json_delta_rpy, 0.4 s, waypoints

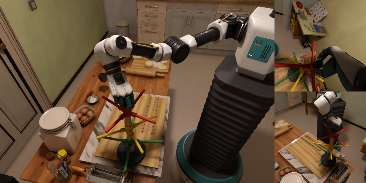R 619 -344 1179, 0 0 -100, 38 92 0, 33, tips 15 23 125, 24 71 126, 7 70 125, -10 40 66, -22 39 59. Base. Camera 973 15 1712, -56 -47 -69, -62 78 -3

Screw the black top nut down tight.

{"arm": {"position": {"x": 0.0, "y": 0.0, "z": -2.0}, "rotation": {"roll": -0.1, "pitch": -0.2, "yaw": -0.8}, "grip": 0.28, "thumb": {"thumb_x": 0.5, "thumb_y": 4.4, "thumb_z": 0.0}, "index": {"index_x": 0.0, "index_y": -4.0, "index_z": 0.0}, "middle": {"middle_x": 0.0, "middle_y": -2.5, "middle_z": 1.0}, "ring": {"ring_x": 0.0, "ring_y": -0.1, "ring_z": 0.0}, "little": {"little_x": 0.9, "little_y": -0.5, "little_z": 0.3}}, "base": {"forward": -0.3, "left": -0.5, "turn_left": 0.0}}
